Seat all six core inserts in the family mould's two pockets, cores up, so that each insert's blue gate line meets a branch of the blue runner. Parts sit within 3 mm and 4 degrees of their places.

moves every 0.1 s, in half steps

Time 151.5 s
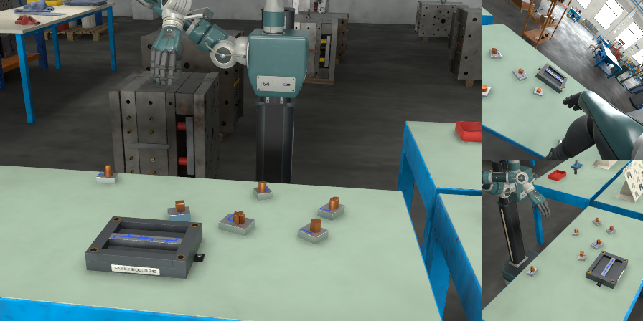C522 R457595649500600500484500401096t515488623i521606624m504606625r487607622l472604602e425543749

R503498501
Rm500498500
Ri498500500m500481499r500489501l500498501
Ri496500500m500456485r500458494l502476507
Ri495500500m502445462r502437467l506446496
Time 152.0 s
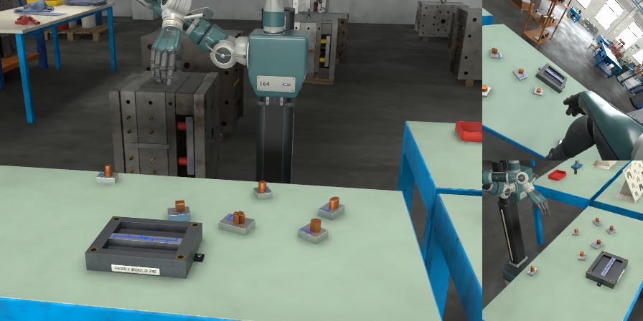C522 R457595649500600500484500401086t515488623i518605624m504572617r487577620l473589608e425543749

Rm502459456r503449447l507439468
Ri498500500m502482469r502476457l505461455
Rl501489465
Rm500499494r500500496l500501484
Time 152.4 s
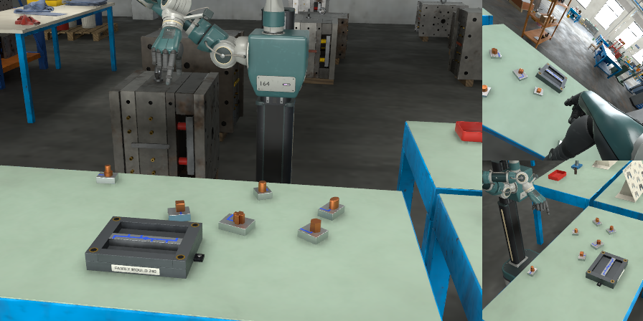C522 R457595649500600500484500401072t515488623i516605624m506544579r490539571l478538564e425543749

Rm500500495r500500498l500501494
R503496503r500501496l501500497
R503484503r500501496e496488501
R503468501r500500498e496472501
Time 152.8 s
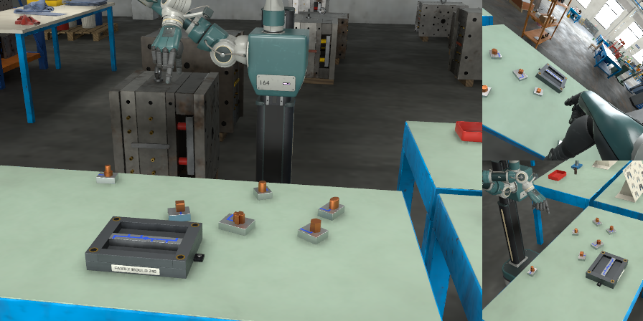C522 R457593650500600500484500401072t515488623i516605624m506544574r490540567l479539560e425542749

R503454501r500500499e498460501
R503446501e499458503
R503444501e499456503
R503448501e499456503
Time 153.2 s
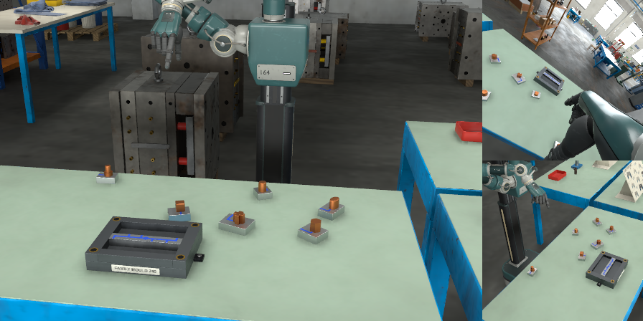C522 R457582649500600500484500401072t515488623i516605624m506544574r490540567l479539560e425533749

R503454503e498460501
R503456503e496462501
R503456501e496460501
R503458501e496458501
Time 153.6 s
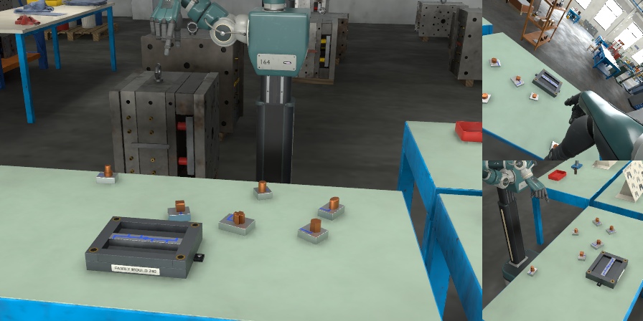C522 R457573649500600500484500401072t515488623i516605624m506544574r490540567l479539560e425524750

R504454501e498458501
R505456502e496462501
R503466503e496464501
R503482503e494476500
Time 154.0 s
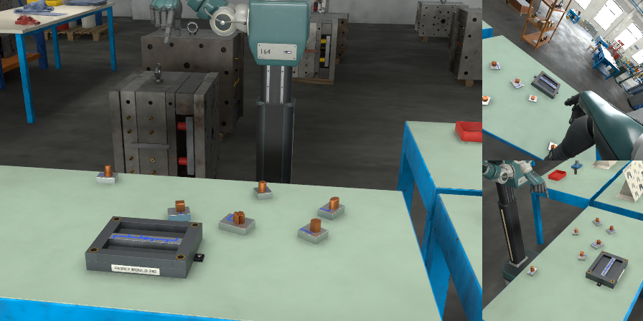C522 R457565650500600500484500401072t515488623i516605624m506544574r490540567l479539560e425515749

R503494501
hold
hold
hold
hold
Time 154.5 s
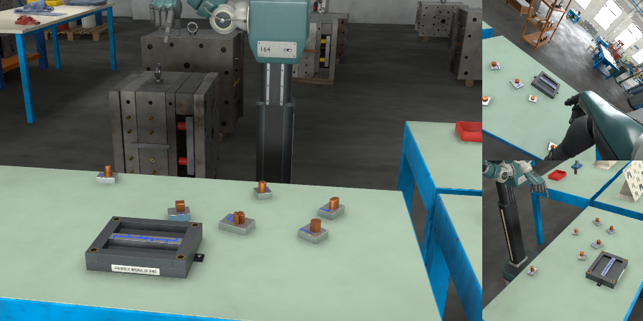C522 R457565649500600500484500401072t515488623i516605624m506544574r490540567l479539560e425513749

B503500500
B510499500
B519499500
B528498500
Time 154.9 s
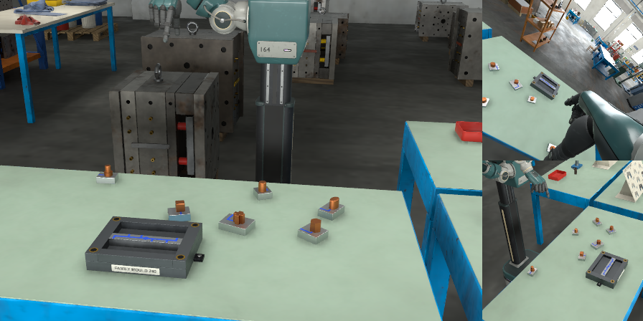C522 R456565647500600499484499401072t515488623i516605624m506544574r490540567l479539560e424513746

B537498500
B544497500
B549497500
B553497500
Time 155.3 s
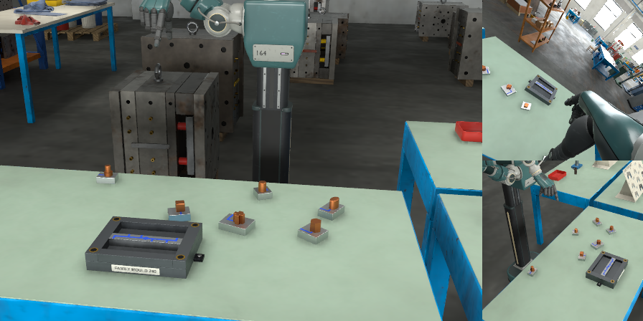C522 R452565630500600500484500401072t515488623i516605624m506544574r490540567l479539560e420513729

B556497500
B557497500
B555497501
B553497501
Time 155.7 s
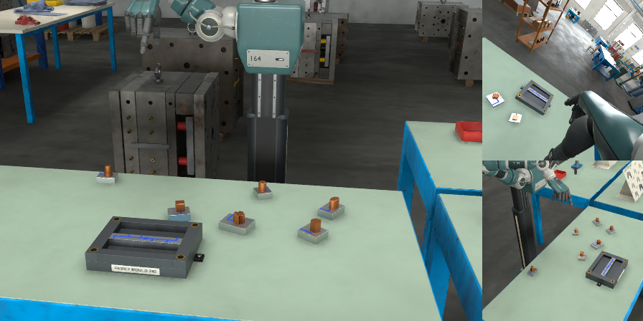C522 R447565607500600500484500401072t515488623i516605624m506544574r490540567l479539560e415513707

B549497500
B544498499
B538498500
B530498500
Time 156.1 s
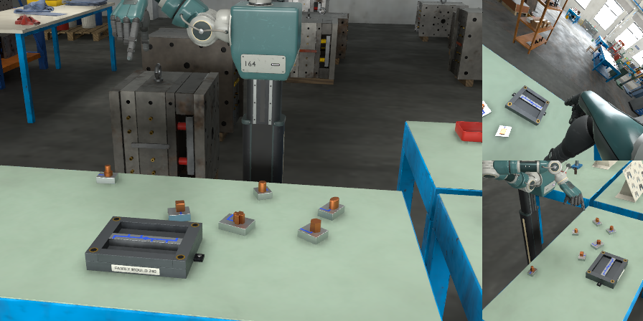C522 R442565589500600500484500401072t515488623i516605624m506544574r490540567l479539560e411513689

B521499500
B512499500
hold
hold
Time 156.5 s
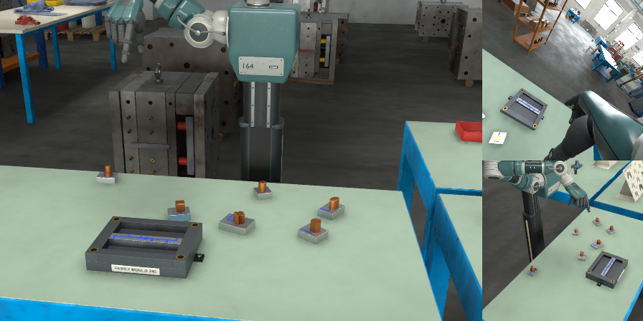C522 R441565583500600500484500401072t515488623i516605624m506544574r490540567l479539560e409513683

hold
hold
hold
hold
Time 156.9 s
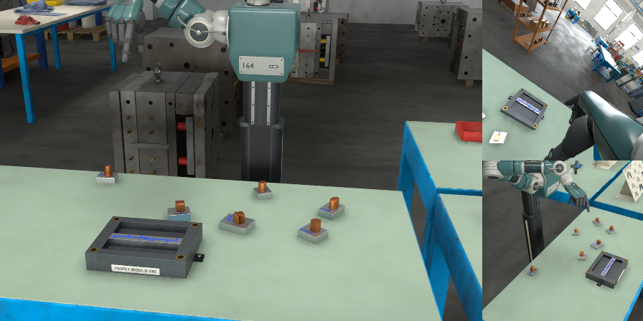C522 R441565583500600500484500401072t515488623i516605624m506544574r490540567l479539560e409513683

hold
hold
R507504502t500502501i500498501
R513510500t500507501i500493501
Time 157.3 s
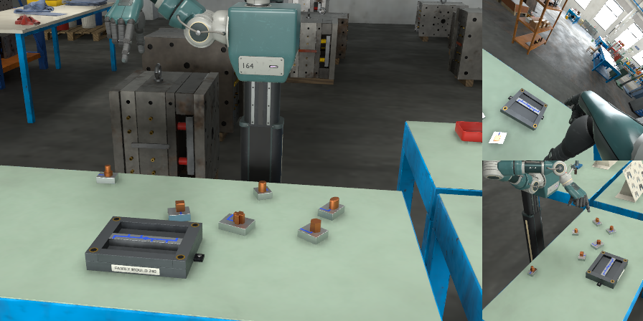C522 R441565583500600500484500401072t515488623i516605624m506544574r490540567l479539560e409513682

R511510500t500512501i500488501
Rt500514501i500488500
hold
Ri500492500
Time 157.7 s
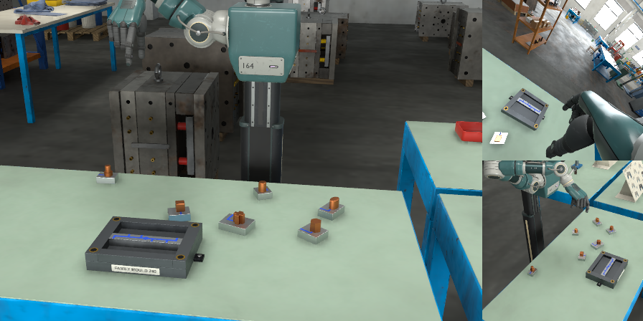C522 R442567583500600500484500401049t515504626i516590625m506544574r490540567l479539560e410513682

R503498501t500503498
Rt500497499i500497500
Rt500511500i500487499m500500499r500501498l500500498
Rt500503500i500499500m501500500r500500499l500500499
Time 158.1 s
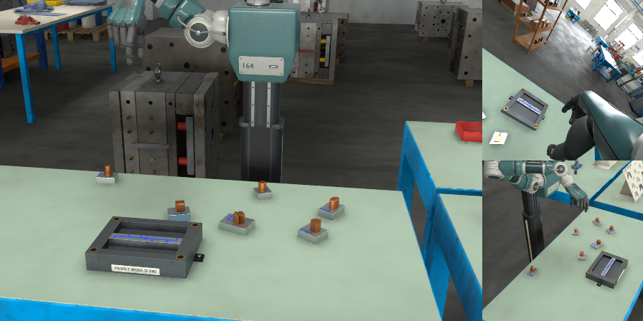C522 R442567582500600500484500401043t515505624i516583625m506544574r490540566l479539560e410513682

R501498502t500509500i500493500r500500499
R495498504t500499500i500506500m500500501r500500501l500500501
R485498505500498500500
R472500506498496501500
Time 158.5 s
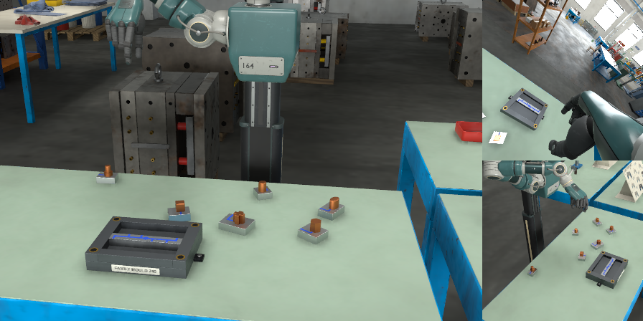C522 R441567583500600500484500401038t515510625i515582625m506544574r490540566l479539559e409514683

R460502508498494501500
R453504511498494501500
R447506513501492502500e475546524
R443512514501490502500e473554525
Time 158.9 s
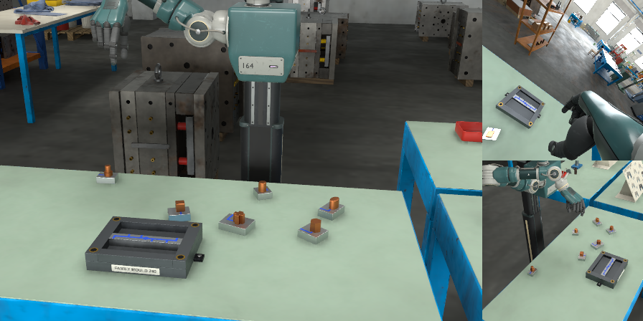C522 R431567584500600499489499401040t515509625i515584625m506544575r490540566l478539560e404523687

R441520513500486500500e468568524
R439532514500484500500
R439542514500480500500
R446552511500476500500
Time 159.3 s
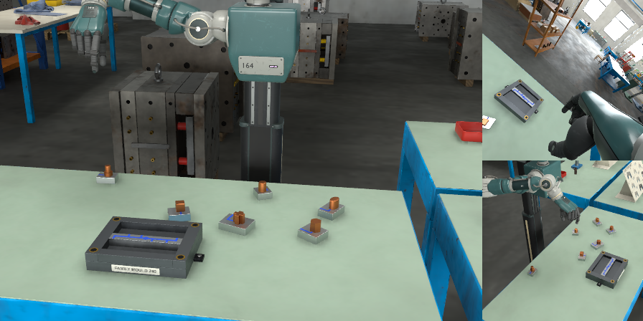C522 R417573587500600499500499400040t515509625i515584625m506544575r490540566l478539560e397538691

R455562506500470500500
R466576500502466499500e480604492
R480588492501462497500e486610479
R497600486501456497500e490614467
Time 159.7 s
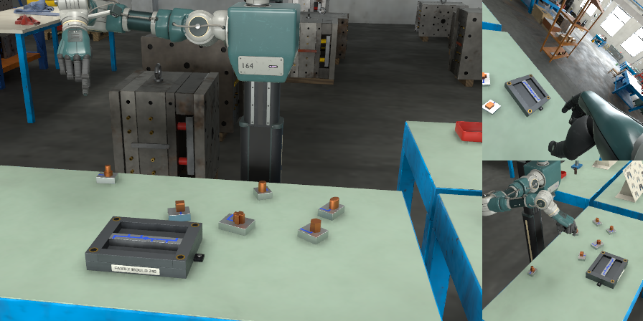C522 R409589587502600499523498403040t515509625i515584625m506544575r490540566l478539560e393560689

R516610479502452495500e499620456
R537614472502446495500e507614438
R559622468504442494500e517606428
R581622464504436494500e525598416
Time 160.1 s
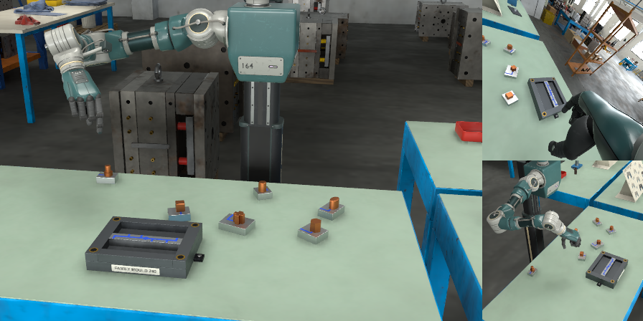C522 R415613581506600503557499418040t515509625i515584625m506544575r490540566l478539560e394583677

R602618463504432492500e534588407
R617608464502426493500e542578400
R631594468500424494500e550564397
R638580471496422495500e557552392
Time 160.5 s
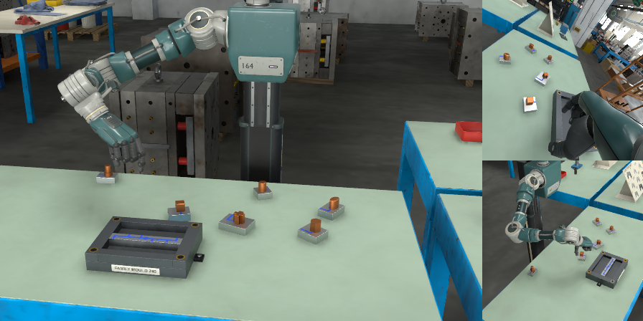C522 R438635574508599508590497456040t515509625i515584625m506544575r490540566l478539560e403600657

R640564475494420496500e564540394
R637552478492420496500e568528395
R634540483490422497500e570516400
R626530489490424497500e572508406
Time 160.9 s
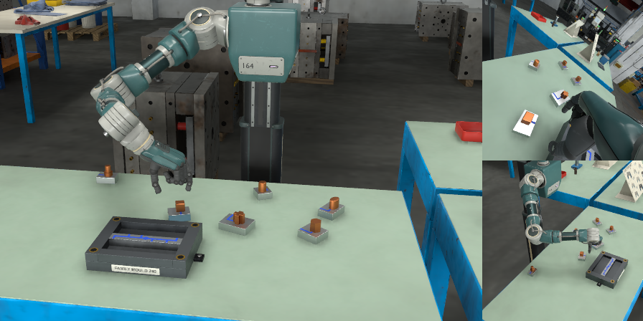C522 R466648569506600508599493512040t515509625i515584625m506544575r490540567l478539560e416606636

R616520492491428499500e572498412
R605514496491432499500e571492421
R593508498492436501500e568486431
R579506501494442500500e565484438
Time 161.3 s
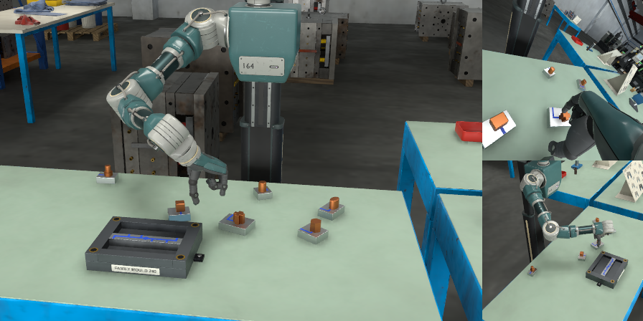C522 R488651567503600504581495558040t515509625i515584625m506544575r490540567l478539560e431605619

R568502501494448502500e560482448
R558500502494456502500e553482458
R547498502496462501500e547482464
R537498503496468501500e538484471
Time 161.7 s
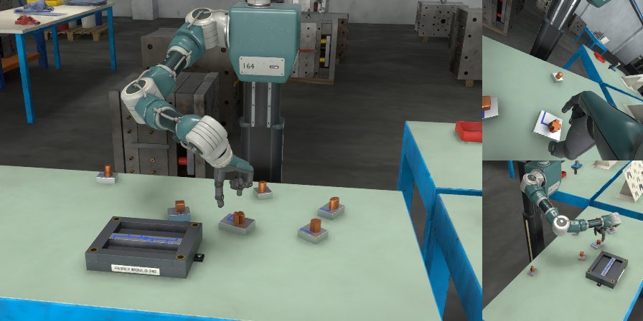C522 R500652567501600501558498582040t515509625i515584625m506544575r490540567l478539560e442601610

R529498502499476503500e530484478
R520496501499484503500e522490486
R511498502e514498493
R505498502500496500500e506498498
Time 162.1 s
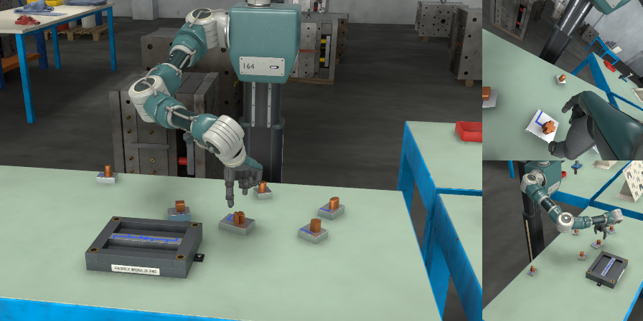C522 R504651567500600500547500588040t515509625i515584625m506544575r490540567l478539560e447599607

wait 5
R503500503
hold
R503498503
R503498503
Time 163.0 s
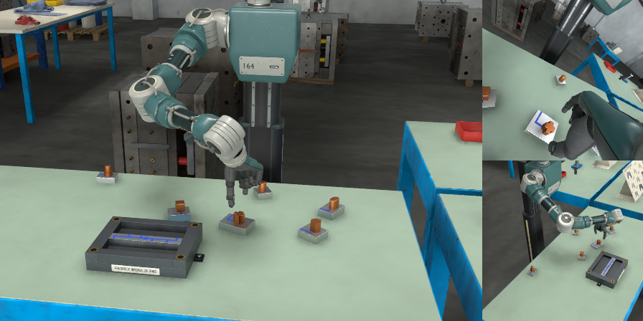C522 R504651568500600500546500589040t515509625i515584625m506544575r490540567l478539560e447599607

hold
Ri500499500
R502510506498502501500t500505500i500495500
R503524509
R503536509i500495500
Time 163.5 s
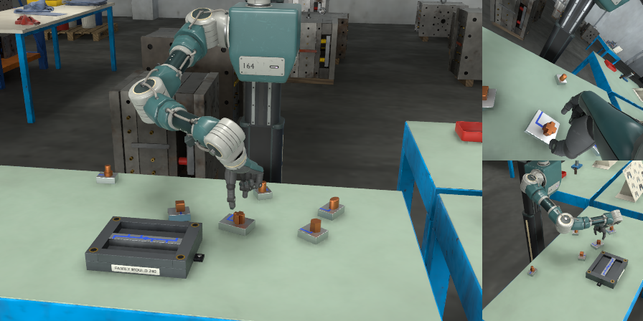C522 R504654569500600500547500588034t515513625i516580625m506544575r490540567l478539560e447600607

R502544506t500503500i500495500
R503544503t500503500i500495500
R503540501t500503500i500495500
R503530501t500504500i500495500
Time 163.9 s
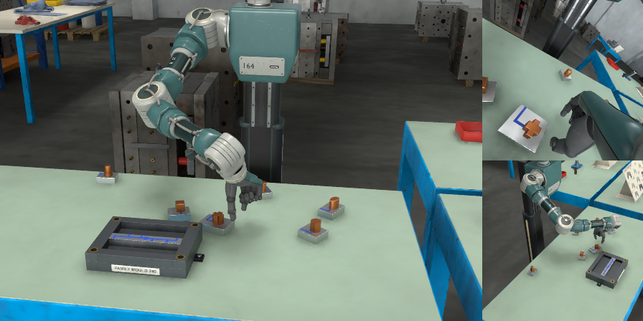C522 R504663569500600500547500588028t515516625i516574625m506544575r490540567l478539560e448604609

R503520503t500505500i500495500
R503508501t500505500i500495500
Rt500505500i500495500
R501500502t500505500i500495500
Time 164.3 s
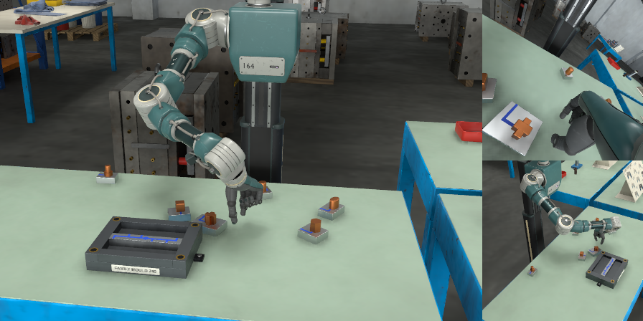C522 R504665569500600500547500588019t515522625i516568625m506544575r490540567l478539560e449605609

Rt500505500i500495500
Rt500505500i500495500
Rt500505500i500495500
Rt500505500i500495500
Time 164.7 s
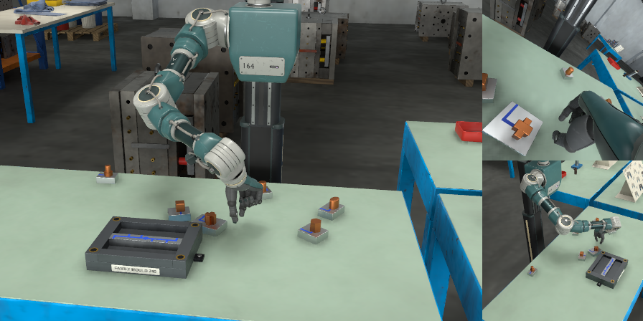C522 R504665569500600500547500588010t515528625i516562626m506544575r490540567l478539560e449605609

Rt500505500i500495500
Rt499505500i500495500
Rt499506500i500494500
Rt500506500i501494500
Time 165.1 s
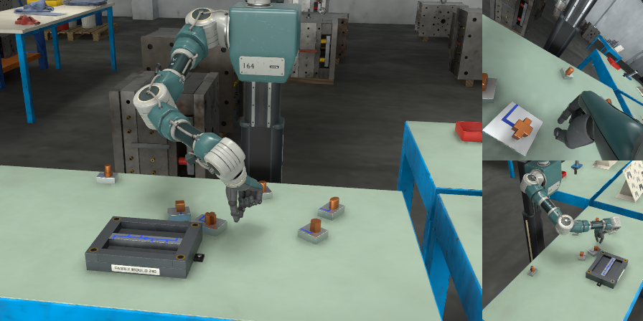C522 R504665569500600500547500588000t515534625i516556626m506544575r490540567l478539560e449605609

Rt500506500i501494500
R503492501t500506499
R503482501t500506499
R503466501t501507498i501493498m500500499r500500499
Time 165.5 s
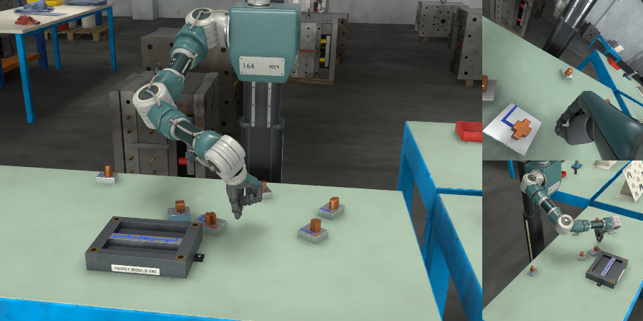C522 R504663569500600500547500588000t515539625i517551626m506544575r490540566l478539560e449605609

R503450501t501509497i501491497m500500497r500500497l501500497
R503442501t501505498i501495498
R501448502i501496499m500500497r500500497
R501466502t500504499i500499500m500500497r500501498l500501498
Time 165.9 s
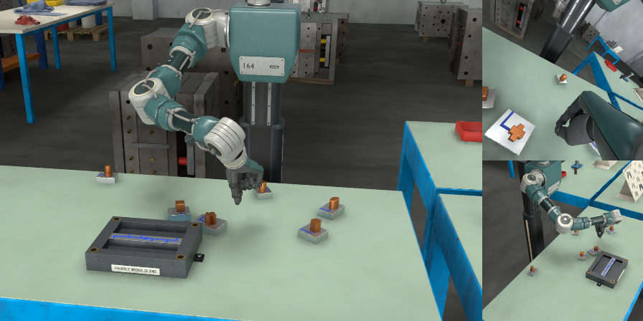C522 R504652569500600499547501588000t515539625i517549625m506544571r490540563l479539557e446601608

R503484501m500500499r500501499l500501500
Rt500506498i500497499
Rm500500499r500500499l501500500
Rl500500499
R495500504500502500500t501501499i501499499m500500499e494494500
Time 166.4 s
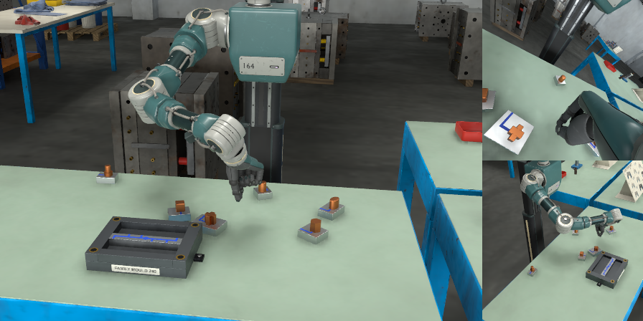C522 R504652569500600500547500588000t514540624i517551626m506544569r490541562l479540556e446601608

R486500503t500489501i499512502m500500502r500500502l500500501
R461500499t500478501i498523501m500500505
R435500498t500476500i498526500r500501503l500500502
R423508498500502500500r500500502l500500502
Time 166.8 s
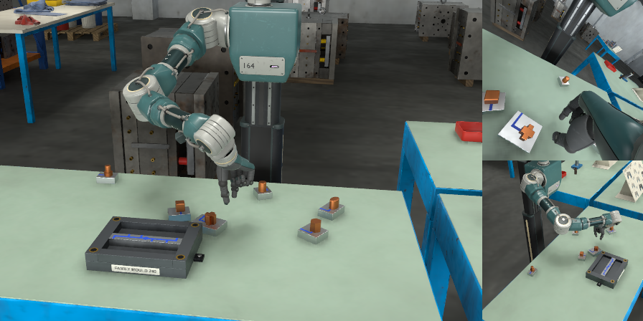C522 R497652569500600500548500588021t514522625i515571627m506544573r490541564l479540557e441599610

R432518499r500500502
R456526501t500498500
R481528500l500499501
R496524501
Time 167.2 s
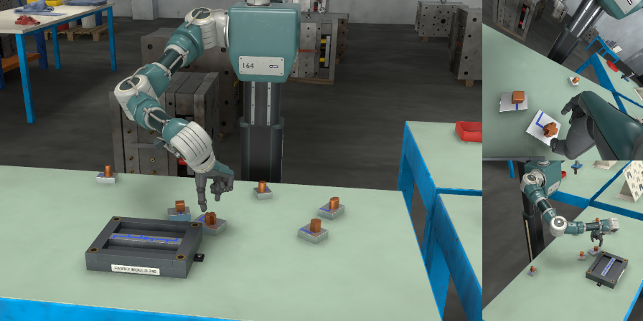C522 R486656568500600500548500587032t515515624i515579626m506544574r490541566l478540559e437601613

R503516501i500499500
R503508501500502500500l501500500
hold
R501498502500500500500
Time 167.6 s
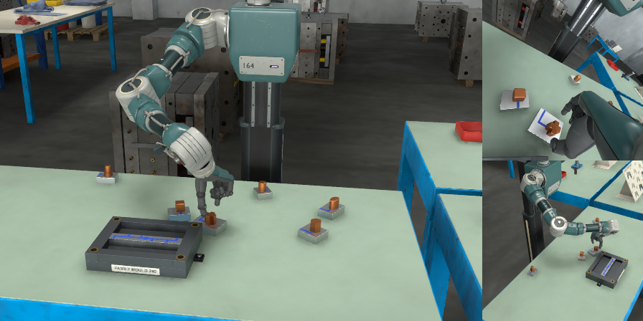C522 R486659568500600500549500587032t515515624i515578626m506544574r490541566l479539559e437601613

hold
hold
R503502501i500498500
R503510501t500505500i500494500
R501520502501498502500
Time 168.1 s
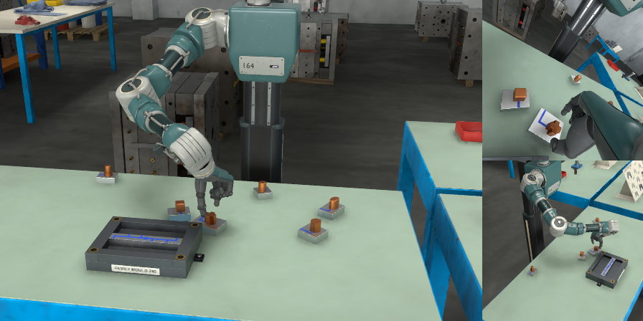C522 R486659568500600500549500587030t515515624i515576626m506544574r490541566l479539559e437602613

R501526502t500505500i500494500
R501524502t500504500i500493500
R503518501t500504500i500493500
R503512501t500504500i500493500
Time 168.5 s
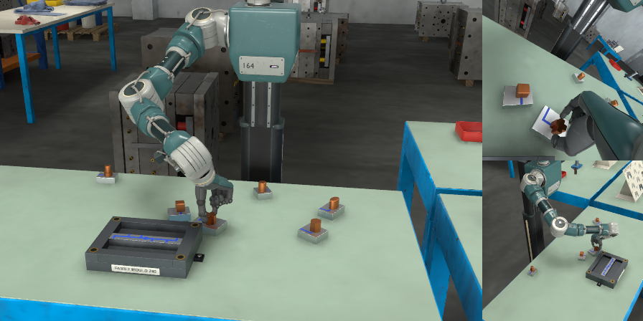C522 R486664568500600500548500588020t515521624i515568626m506544574r490541566l479539559e439603613

Rt500504500i500493500
Rt500505500i500498499
Rt500505500i500499499
Rt500501500i500497499
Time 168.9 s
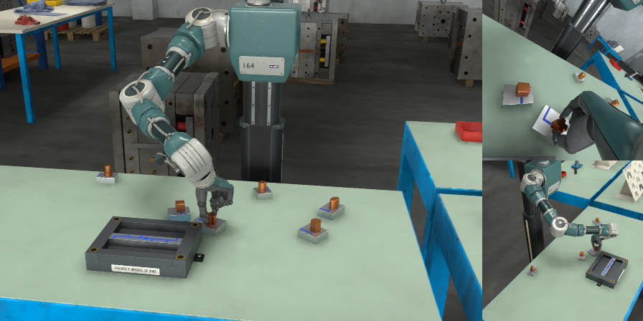C522 R486665568500600500548500588015t515526625i515566626m506544574r490541566l479539559e439604613

Rt501515496i503480494m500500499r500500499l500500499
Rt503530489i506465485m500500497r500500497l500500497
Rt505540481i509456476
Rm500500497r500500497l501500497
Rt505540481m500500497r500500497l501501498
